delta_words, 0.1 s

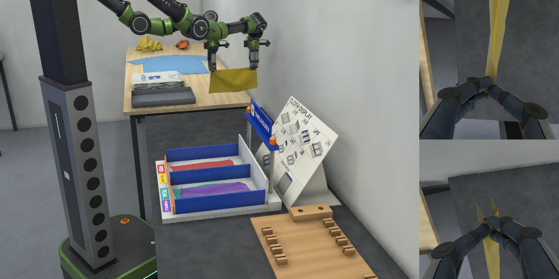R 207 518 2052, 0 100 -1, 14 -2 -99, 0, tips 0 -7 145, 12 6 147, -12 7 147. L 6 518 2026, 0 100 1, 14 1 -99, 0, tips 0 6 144, 12 -4 147, -12 -7 144. Base. Camera 795, -1 41 91, 100 2 0

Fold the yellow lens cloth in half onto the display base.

R left 3 near 2t500513494i500488494m500490495 L left 3 near 2 open 1t500491495i500512495m500501499 B500500500
